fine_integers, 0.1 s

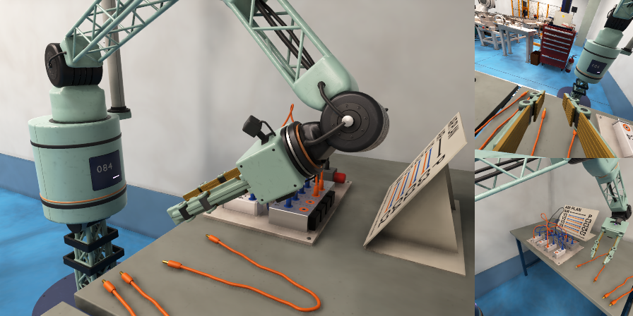R 701 -265 938, -84 -10 -53, -17 98 8, 50. Base. Camera 1077 -735 1208, -48 83 -29, 87 50 0
70127,-26495,93763,2323,-21179,169,5036,0,0,0

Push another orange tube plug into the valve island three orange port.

69344,-27923,90867,1237,-21011,572,5036,6,-12,-4
